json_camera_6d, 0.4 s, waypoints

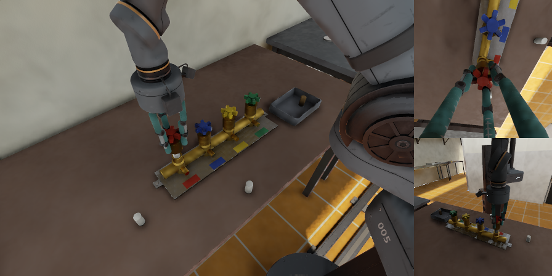R -88 8 566, 7 67 74, 100 -8 -2, 39. Base. Camera 552, -6 -67 -74
{"arm": {"position": [-0.088, 0.008, 0.566], "rotation": [-0.045, -0.734, 0.677, 0.997, -0.077, -0.018], "gripper": 0.039}, "base": [0.000, 0.000, 0.000]}

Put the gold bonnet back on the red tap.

{"arm": {"position": [-0.090, 0.009, 0.568], "rotation": [-0.046, -0.739, 0.672, 0.997, -0.074, -0.013], "gripper": 0.000}, "base": [0.000, 0.000, 0.000]}
